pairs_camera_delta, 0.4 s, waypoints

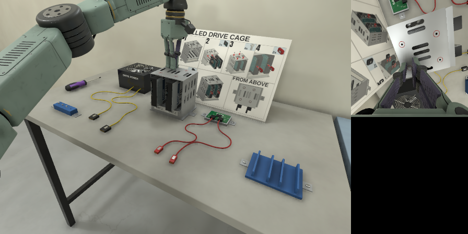R -8 -199 729, -4 86 51, -73 32 -61, 12. Base. Camera 368, 4 -86 -51

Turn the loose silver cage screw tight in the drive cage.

position x=+2 y=-2 z=+4 rotation rx=+2.2 ry=-44.9 rz=-26.7
